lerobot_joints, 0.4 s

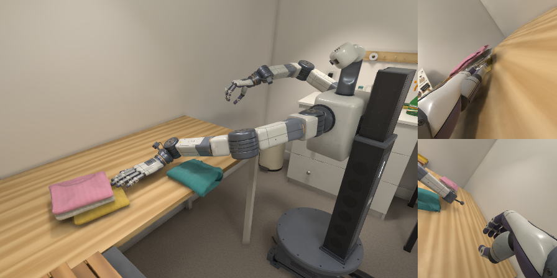R joints 112 5 -92 92 -104 30 -140, 480 258 988, 19 44 -88, 34 81 48, 27, tips 15 26 124, 21 67 125, 4 68 126, -12 68 122, -27 70 109. L joints 84 83 -104 68 27 -71 102, 425 843 743, -2 47 -88, 4 -88 -47, 31, tips 55 -104 74, 27 -145 95, 4 -155 100, -18 -146 96, -40 -123 85. Torso joints 473. Base. Camera -340 1115 1315, 69 -59 -42, -65 -76 1
{"right_j1.pos": 112.4, "right_j2.pos": 4.8, "right_j3.pos": -91.7, "right_j4.pos": 91.6, "right_j5.pos": -103.7, "right_j6.pos": 30.4, "right_j7.pos": -140.0, "right_grip.pos": 28, "right_thumb_x.pos": 15.0, "right_thumb_y.pos": 25.9, "right_thumb_z.pos": 123.9, "right_index_x.pos": 21.0, "right_index_y.pos": 67.3, "right_index_z.pos": 125.4, "right_middle_x.pos": 4.0, "right_middle_y.pos": 67.7, "right_middle_z.pos": 125.5, "right_ring_x.pos": -12.4, "right_ring_y.pos": 68.0, "right_ring_z.pos": 121.7, "right_little_x.pos": -27.2, "right_little_y.pos": 69.8, "right_little_z.pos": 109.2, "left_j1.pos": 83.8, "left_j2.pos": 82.7, "left_j3.pos": -103.5, "left_j4.pos": 68.3, "left_j5.pos": 27.4, "left_j6.pos": -71.0, "left_j7.pos": 102.1, "left_grip.pos": 32, "left_thumb_x.pos": 55.2, "left_thumb_y.pos": -104.0, "left_thumb_z.pos": 74.3, "left_index_x.pos": 26.9, "left_index_y.pos": -144.9, "left_index_z.pos": 95.0, "left_middle_x.pos": 4.4, "left_middle_y.pos": -154.7, "left_middle_z.pos": 100.0, "left_ring_x.pos": -17.7, "left_ring_y.pos": -146.5, "left_ring_z.pos": 95.8, "left_little_x.pos": -39.9, "left_little_y.pos": -122.5, "left_little_z.pos": 85.4, "t1.pos": 473.2, "forward.pos": 0.0, "left.pos": 0.0, "turn_left.pos": 0.0}

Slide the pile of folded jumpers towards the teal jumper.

{"right_j1.pos": 112.3, "right_j2.pos": 4.5, "right_j3.pos": -91.8, "right_j4.pos": 91.0, "right_j5.pos": -103.2, "right_j6.pos": 30.4, "right_j7.pos": -140.5, "right_grip.pos": 28, "right_thumb_x.pos": 15.2, "right_thumb_y.pos": 25.7, "right_thumb_z.pos": 124.1, "right_index_x.pos": 20.8, "right_index_y.pos": 67.7, "right_index_z.pos": 125.5, "right_middle_x.pos": 4.1, "right_middle_y.pos": 68.1, "right_middle_z.pos": 125.2, "right_ring_x.pos": -12.3, "right_ring_y.pos": 67.7, "right_ring_z.pos": 121.7, "right_little_x.pos": -27.7, "right_little_y.pos": 69.3, "right_little_z.pos": 109.0, "left_j1.pos": 83.6, "left_j2.pos": 82.5, "left_j3.pos": -103.3, "left_j4.pos": 68.4, "left_j5.pos": 29.9, "left_j6.pos": -70.8, "left_j7.pos": 101.5, "left_grip.pos": 16, "left_thumb_x.pos": 55.5, "left_thumb_y.pos": -103.9, "left_thumb_z.pos": 74.3, "left_index_x.pos": 25.8, "left_index_y.pos": -135.0, "left_index_z.pos": 105.8, "left_middle_x.pos": 4.5, "left_middle_y.pos": -144.4, "left_middle_z.pos": 110.8, "left_ring_x.pos": -17.7, "left_ring_y.pos": -137.3, "left_ring_z.pos": 105.0, "left_little_x.pos": -39.9, "left_little_y.pos": -122.4, "left_little_z.pos": 85.5, "t1.pos": 472.6, "forward.pos": 0.0, "left.pos": 0.0, "turn_left.pos": 0.0}
